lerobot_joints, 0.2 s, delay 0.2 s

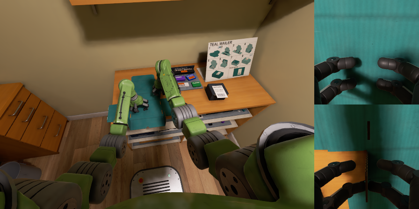R joints -8 33 24 47 140 120 57, 657 -115 806, 11 4 -99, 0 100 4, 31, tips 18 -24 137, 18 24 139, -18 8 135, -18 -8 134. L joints -12 20 17 71 61 -131 -26, 558 36 766, 0 -22 -98, 0 98 -22, 30, tips 18 23 131, 18 -23 130, -18 -23 131, -18 23 131. Torso joints 637. Base. Camera 100 -11 1472, 56 -8 -82, -15 -99 0
{"right_j1.pos": -7.7, "right_j2.pos": 32.6, "right_j3.pos": 24.3, "right_j4.pos": 46.7, "right_j5.pos": 140.3, "right_j6.pos": 120.1, "right_j7.pos": 57.0, "right_grip.pos": 25, "right_thumb_x.pos": 18.3, "right_thumb_y.pos": -23.6, "right_thumb_z.pos": 137.4, "right_index_x.pos": 18.4, "right_index_y.pos": 23.8, "right_index_z.pos": 139.4, "right_middle_x.pos": -18.4, "right_middle_y.pos": 8.2, "right_middle_z.pos": 134.6, "right_ring_x.pos": -18.4, "right_ring_y.pos": -8.0, "right_ring_z.pos": 134.3, "left_j1.pos": -12.4, "left_j2.pos": 20.0, "left_j3.pos": 17.0, "left_j4.pos": 70.7, "left_j5.pos": 60.8, "left_j6.pos": -131.4, "left_j7.pos": -26.3, "left_grip.pos": 24, "left_thumb_x.pos": 18.5, "left_thumb_y.pos": 22.9, "left_thumb_z.pos": 130.6, "left_index_x.pos": 18.4, "left_index_y.pos": -22.9, "left_index_z.pos": 130.3, "left_middle_x.pos": -18.4, "left_middle_y.pos": -22.9, "left_middle_z.pos": 130.8, "left_ring_x.pos": -18.4, "left_ring_y.pos": 23.5, "left_ring_z.pos": 130.7, "t1.pos": 636.8, "forward.pos": 0.0, "left.pos": 0.0, "turn_left.pos": 0.0}

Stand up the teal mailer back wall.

{"right_j1.pos": -7.6, "right_j2.pos": 33.1, "right_j3.pos": 23.9, "right_j4.pos": 46.3, "right_j5.pos": 140.4, "right_j6.pos": 119.8, "right_j7.pos": 57.2, "right_grip.pos": 32, "right_thumb_x.pos": 18.3, "right_thumb_y.pos": -24.4, "right_thumb_z.pos": 138.2, "right_index_x.pos": 18.4, "right_index_y.pos": 31.9, "right_index_z.pos": 145.1, "right_middle_x.pos": -18.4, "right_middle_y.pos": -2.6, "right_middle_z.pos": 129.5, "right_ring_x.pos": -18.4, "right_ring_y.pos": 2.0, "right_ring_z.pos": 130.3, "left_j1.pos": -11.9, "left_j2.pos": 19.7, "left_j3.pos": 15.4, "left_j4.pos": 70.6, "left_j5.pos": 60.1, "left_j6.pos": -128.5, "left_j7.pos": -28.9, "left_grip.pos": 30, "left_thumb_x.pos": 18.4, "left_thumb_y.pos": 30.7, "left_thumb_z.pos": 135.7, "left_index_x.pos": 18.4, "left_index_y.pos": -23.2, "left_index_z.pos": 130.4, "left_middle_x.pos": -18.4, "left_middle_y.pos": -23.4, "left_middle_z.pos": 131.0, "left_ring_x.pos": -18.4, "left_ring_y.pos": 24.5, "left_ring_z.pos": 132.7, "t1.pos": 635.9, "forward.pos": 0.1, "left.pos": 0.0, "turn_left.pos": 0.0}
